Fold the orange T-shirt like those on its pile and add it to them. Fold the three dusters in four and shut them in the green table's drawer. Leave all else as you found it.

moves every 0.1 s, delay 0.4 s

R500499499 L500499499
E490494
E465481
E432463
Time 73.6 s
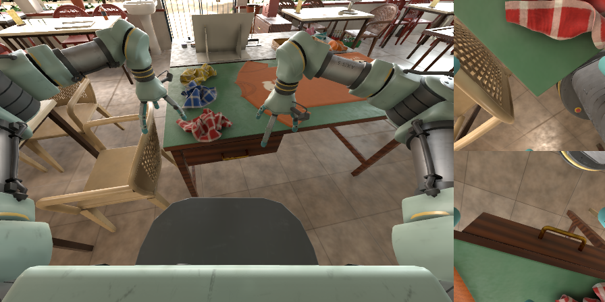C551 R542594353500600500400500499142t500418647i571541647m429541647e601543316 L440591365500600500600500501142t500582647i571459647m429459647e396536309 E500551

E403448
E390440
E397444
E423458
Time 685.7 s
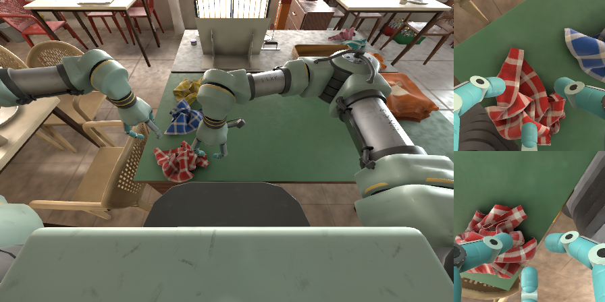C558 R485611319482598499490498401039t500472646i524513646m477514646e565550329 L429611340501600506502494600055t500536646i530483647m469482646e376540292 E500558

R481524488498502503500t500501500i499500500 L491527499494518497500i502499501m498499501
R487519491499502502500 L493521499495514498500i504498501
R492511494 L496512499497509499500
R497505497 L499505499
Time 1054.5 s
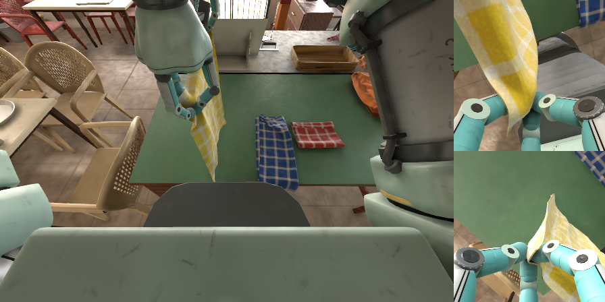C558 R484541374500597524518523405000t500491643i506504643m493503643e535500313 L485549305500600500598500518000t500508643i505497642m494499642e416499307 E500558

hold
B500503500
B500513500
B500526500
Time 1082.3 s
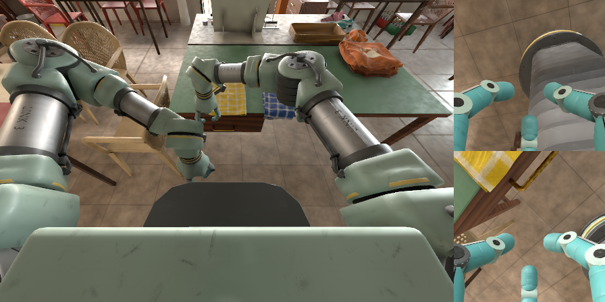C558 R479625374496598521522521405035t500474647i522513647m478513647e541550328 L476625302495600499596505528035t500526647i523487647m478487646e416542322 E500558

R512513496505520505500t500499500i501500500m499500500 L478486503501503494500t500501500i501499500m498499500
R512513496505520505500 L478487505500503494500
R511514497505520505500 L479487506500504494500t500502500i502499500
R511515497505520505500 L479488507500503494500
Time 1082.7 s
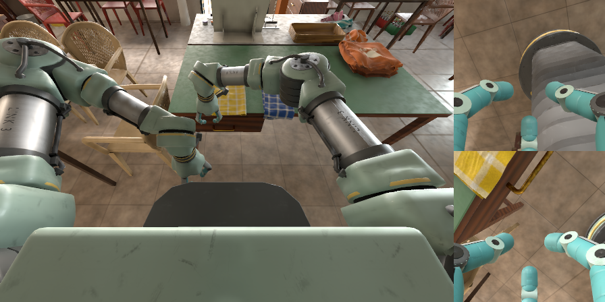C558 R481627374496597524511524404037t500473647i523513647m477513647e544551329 L472623302498600500596502526038t500527647i523486647m477486646e410541320 E500558

R511515498505520505500 L479488507501504494500t500502500i502499500m499499500
R511516498505520505500 L479488508501503494500
R510516498505520505500t500499500i501501500m499501500 L479488508501503495500t500502500i502499500m498499500
R509517499506519507500 L480488509500504495500m498499500
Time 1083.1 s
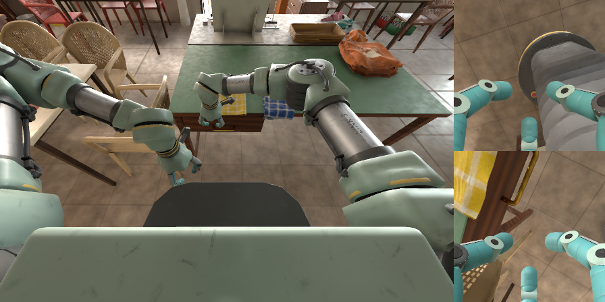C558 R485632373497595530488529405038t500473647i523513647m476513647e549554329 L465619304505600500597495523041t500528647i524486647m475486646e396538311 E500558

R509518500506519508500 L480489510500505496500t500503500i502499500m497499500
R510518502507518509500 L480489513501505496500m498499500
R510519504507518509500 L480489515501505496500t500503500i503499500m497499500
R509519507508517509500 L481489518501505496500m498499500
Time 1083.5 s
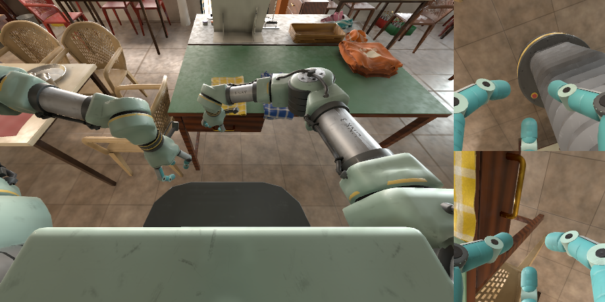C558 R488637373499593536466533412039t500472647i524514647m476514647e552559329 L458615306512599501597488519044t500530647i526485647m474485647e384536301 E500558

R509520508508517510500t500499500i501500500m499501500e503521496 L481490520501506496500t500503500i503499500m497498500
R509521511508518510500e500518496 L481490522502506496500m498499500
R509522513507518510500i501501499e497515496 L480491524502506496500t500503500i502498500m498498500
R508523514507518510500e493515496 L481491526502505497500
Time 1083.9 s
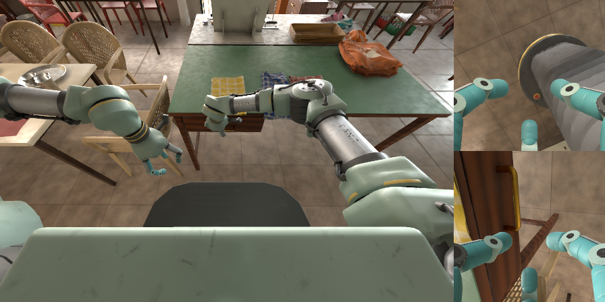C558 R491643374499591542445535424040t500472647i524514647m475514647e555566328 L451612311517599500598483514050t500533647i528484647m471484647e376536292 E500558

R507522514507517509500e491515495 L481491526501505497500i502499500m498499500
R506519513507515508500e491514495 L485492523501504497500
R505515510505511506500e491512496 L488493518501504497500
R503508506503507504500e494507497 L493495511
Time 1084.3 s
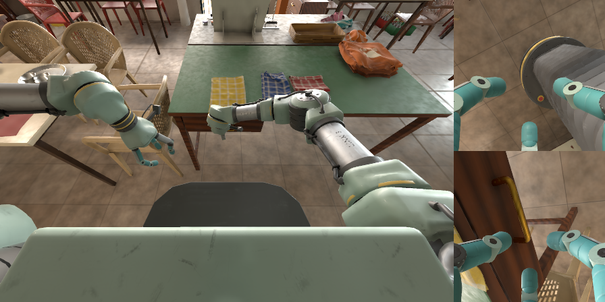C558 R494651379498586551426533442042t500471647i525515647m475515647e556573326 L444609319522597500597478506057t500537647i531482647m469482647e371535284 E500558

Re495504499 L497497505
R501500500
hold
hold
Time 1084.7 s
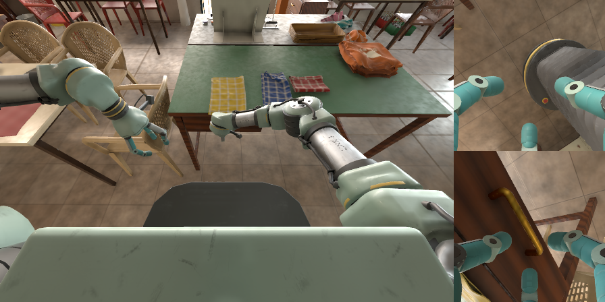C558 R495657383500583556415530456043t500471647i526515646m475515647e554576325 L439607326526597500597474502059t500538647i533481647m467481647e370535283 E500558

hold
R501502502
R501506506t500501499m501499499
R502511511499500500500i499499500
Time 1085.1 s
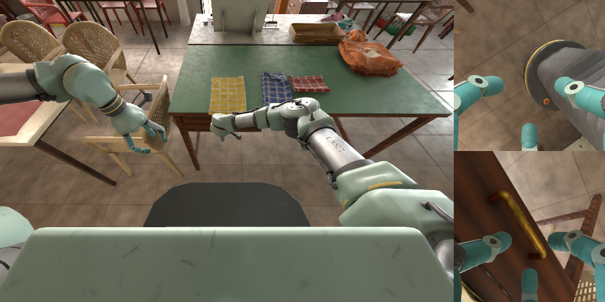C558 R496658384500582557414529459043t500471647i526515646m475515647e553576325 L438606327526596500596474500059t500538647i533481647m467481647e370535282 E500558

R502514515t500502500i498498501m502499500e483510495
R501516516498500501500t500505499i495497498m506496498
R501516515t500502500i498499500m502499500
R501516513498500500500t500506498i492495497m508495497
R501514512t500499501i500500501m499501501
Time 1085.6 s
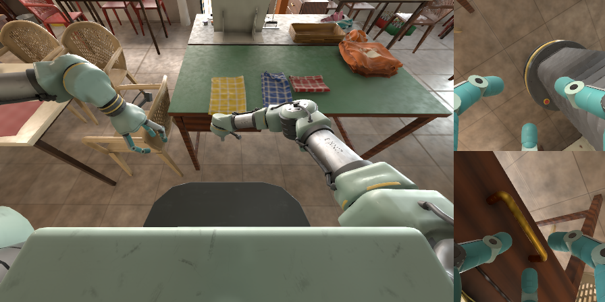C558 R496660386500582557414529458041t500472646i525515646m475514646e552578325 L438606327526596500596474500059t500538647i533481647m467481647e370535282 E500558

R501514510
R501513509
R501513508
R501511507t500501500
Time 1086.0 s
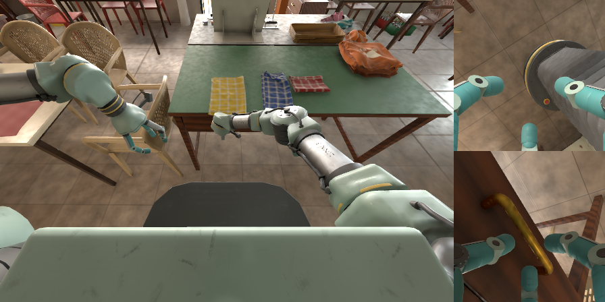C558 R496666391500583555414527458033t500475646i522512646m479512646e546582323 L438607327526596500596474500059t500538647i533481647m467481647e370535282 E500558

R501508504
R502505501
R502503499
R502500499t500499500
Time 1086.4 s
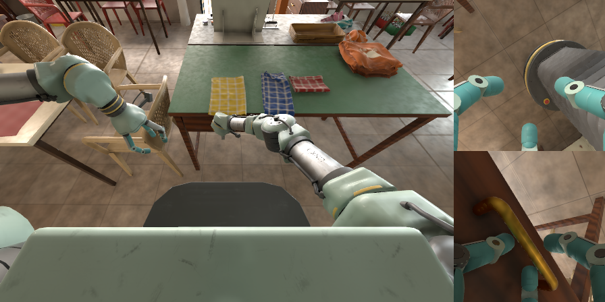C558 R496672395500584554414527458035t500474647i522513646m478513647e540587319 L438607327526596500596474500059t500538647i533481647m467481647e370535282 E500558

hold
hold
hold
hold
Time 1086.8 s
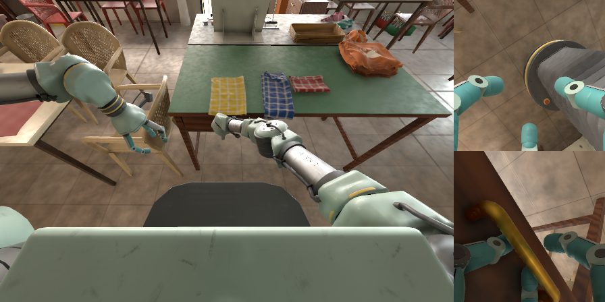C558 R496675396500584554414527458034t500475647i522513646m478513647e535590317 L438607327526596500596474500059t500538647i533481647m467481647e370535282 E500558

hold
R501497497
R501497496
hold
R501497497
hold
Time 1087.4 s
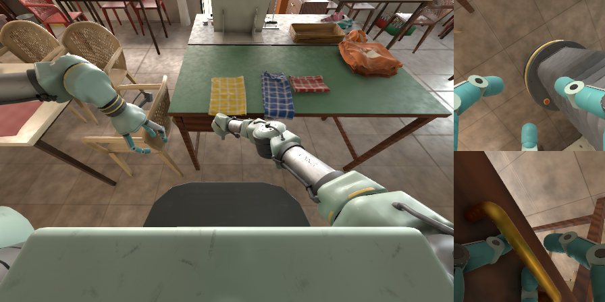C558 R496675397500584554414527458035t500474647i522513646m478513647e535590317 L438607327526596500596474500059t500538647i533481647m467481647e370535282 E500558

hold
Rt500503499i497498499m503498499
R501498497t500510496i488493495m512493495
R501498496t500505500i496498500m504497500
R502499495t500503499i497498499m503498499
Rt500510496i488493494m512493494
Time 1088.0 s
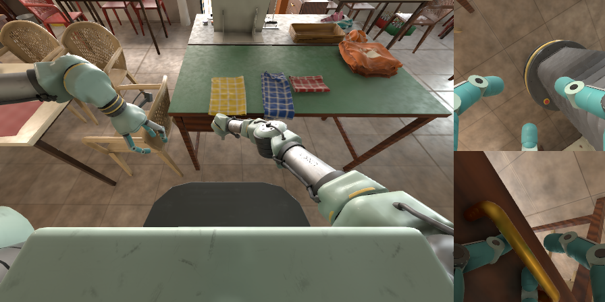C558 R495675396500584555414528458034t500475647i522512646m478513646e535590317 L438607327526596500596474500059t500538647i533481647m467481647e370535282 E500558

Rt500522488i474485482m526485482
Rt500527484i469482475m531482475
Ri476486480m525487479
R498497493t500519488i477487481m522490482
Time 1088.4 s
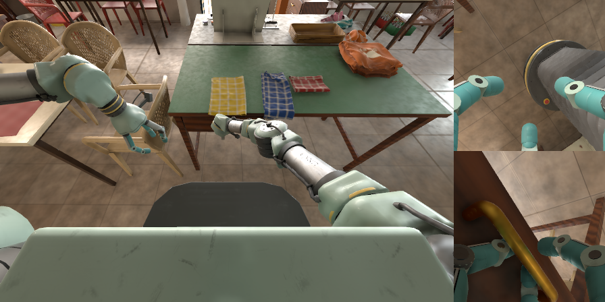C558 R495675396500584555414527458021t500480645i516509645m484509645e536590317 L438607327526596500596474500059t500538647i533481647m467481647e370535282 E500558

Rm522490483
hold
Rt500520488i478488481m522489482
Rt500521487i478487480m523489481
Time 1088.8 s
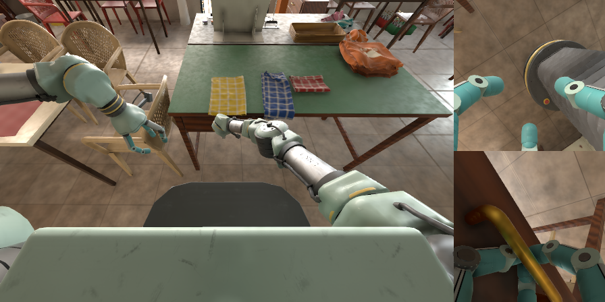C558 R496675396500584555414528457000t500491641i505502639m495500639e536590316 L438607327526596500596474501060t500538647i533481647m467481647e370535281 E500558

Ri477487480
Rt500522486i477487479
Rm524488480
Rm524488479
Ri476486478
Rt500523485
Ri476486477
hold
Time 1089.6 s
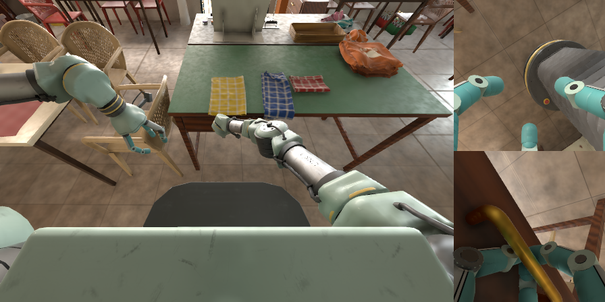C558 R496675396500584555414528458000t500491643i503502641m496500640e536590316 L438607327526596500596474500060t500538647i533481647m467481647e370535282 E500558

Rm525488478
hold
R498497491
R498497489
R498497487499500501500
R498497485
R498497483
R498497483499500501500
R498497483
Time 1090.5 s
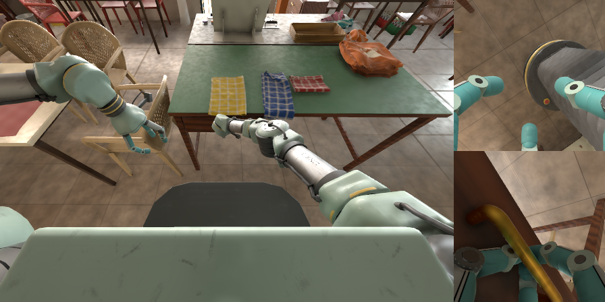C558 R496675395500584555414528458000t500491643i503502641m496500640e537590317 L438607327526596500596474500060t500538647i533481647m467481647e370535281 E500558

R498498483498500501500m525487478
R498498483
R498498482
R498498482t500523484i475486476
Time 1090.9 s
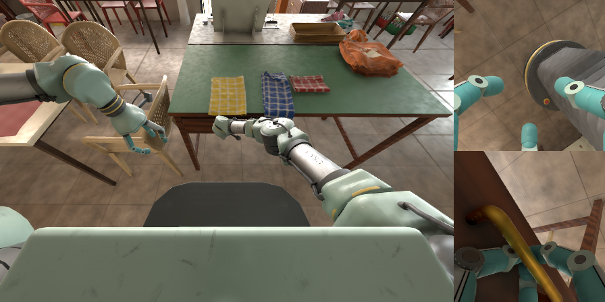C558 R496675392500584554414527457000t500491643i503502641m496500641e540589318 L438607327526596500596474500060t500538647i533481647m467481647e370535281 E500558

R498498483499501500500
R498498484
R498498486
R498498489499500501500
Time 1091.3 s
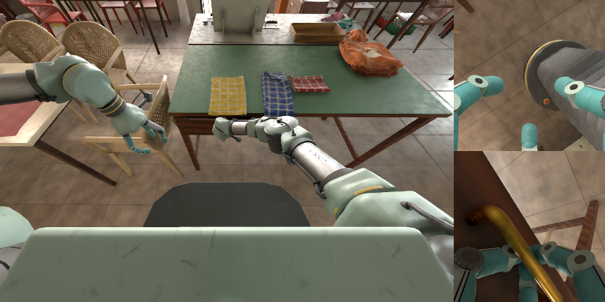C558 R496675389500585553414526457000t500491643i503502641m496500641e543588319 L438607327526596500596474500060t500538647i533481647m467481647e370535282 E500558

hold
hold
hold
hold
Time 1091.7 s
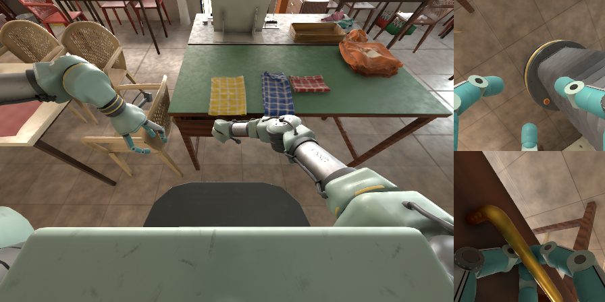C558 R496675386500585552414527457000t500491643i503502641m496500641e545587319 L438607327526596500596474500060t500538647i533481647m467481647e370535282 E500558

hold
hold
hold
hold
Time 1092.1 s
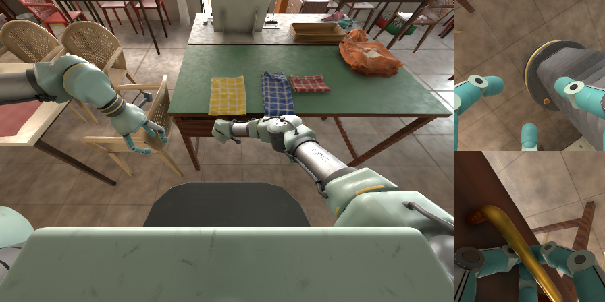C558 R496675386500585552414526457000t500491643i503502641m496500641e545587320 L438607327526596500596474500060t500538647i533481647m467481647e370535282 E500558

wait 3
R498498489499500500500
R498497485
R498497478498500500500
R498497474498500501500
R498498471497500501500
R498498470
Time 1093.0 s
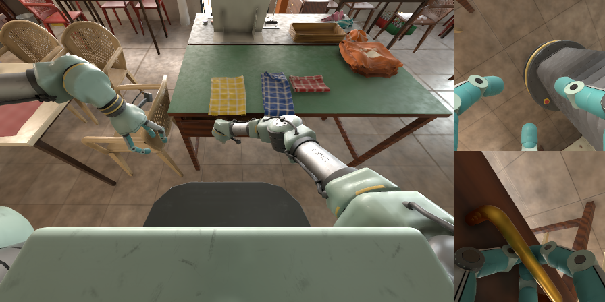C558 R496675386500586552414526457000t500491643i503502641m496500641e546587320 L438607327526596500596474500060t500538647i533481647m467481647e370535282 E500558

R498498470
R498498469497500500500
R498497469e505496502
R498497469497500501500e503496503
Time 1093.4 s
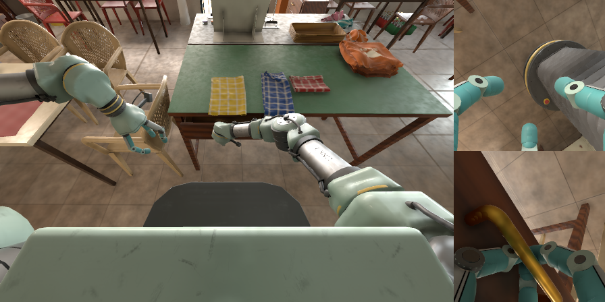C558 R496675381500586550414525456000t500491643i503502642m496500641e549586320 L438607327526596500596474500060t500538647i533481647m467481647e370535281 E500558

R498497470497500501500
R498498470
R498498469497500501500
R498498469497500500500
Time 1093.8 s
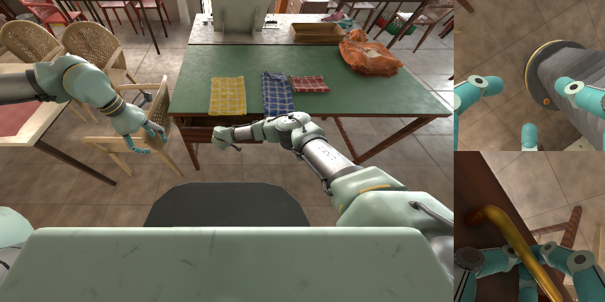C558 R496675373500588548414525456000t500491643i503502642m496500641e552585321 L438607327526596500596474500060t500538647i533481647m467481647e370535282 E500558

R498498469497500500500
R498497469497500500500
R498497469
R498497469497500501500
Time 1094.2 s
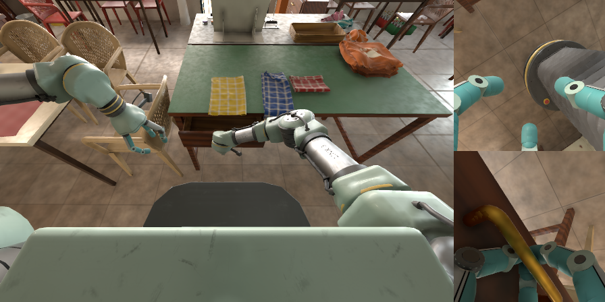C558 R496675366500589546414523455000t500491643i503502642m496500641e554584322 L438607327526596500596474500060t500538647i533481647m467481647e370535281 E500558

R498497470
R498498470497500501500
R498498473
R498497477498500500500
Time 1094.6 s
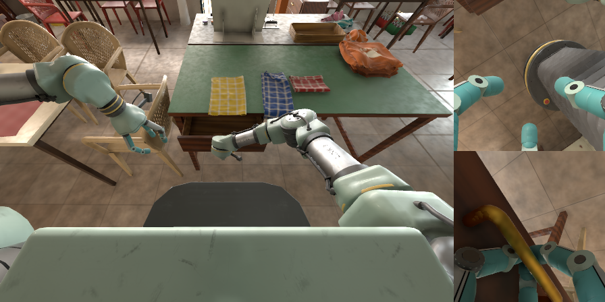C558 R496675358500590544414522454000t500491643i503502642m496500641e555584322 L438607327526596500596474500060t500538647i533481647m467481647e370535282 E500558

R498497483
hold
hold
hold
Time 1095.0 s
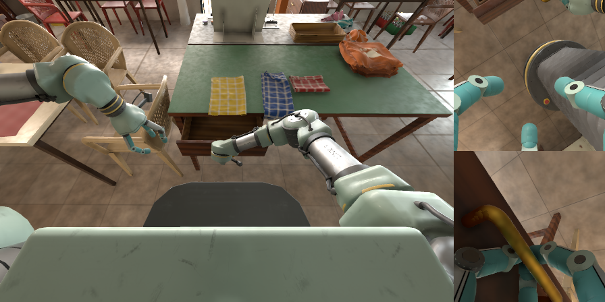C558 R496675351500591542414521454000t500491643i503502642m496500641e556584322 L438607327526596500596474500060t500538647i533481647m467481647e370535282 E500558

R498497490499500501500
R498497487
R498497484498500501500e498499501
R498497481e497498501
R498497480498500500500
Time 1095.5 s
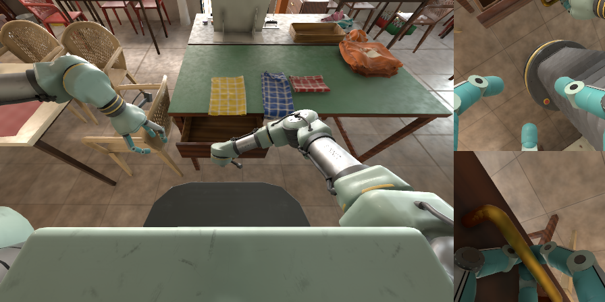C558 R496675349500591541414521454000t500491643i503502642m496500641e556584322 L438607327526596500596474500060t500538647i533481647m467481647e370535282 E500558

R498497479498500500500
R498497479498500500500
R498497479498500501500
R498497481498500501500
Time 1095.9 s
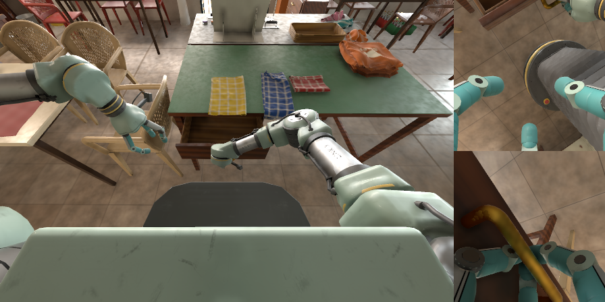C558 R496675346500591541414520454000t500491643i503502642m496500641e556584322 L438607327526597500596474500060t500538647i533481647m467481647e370535282 E500558

R498497484
R498497487
R498497490499500500500
hold
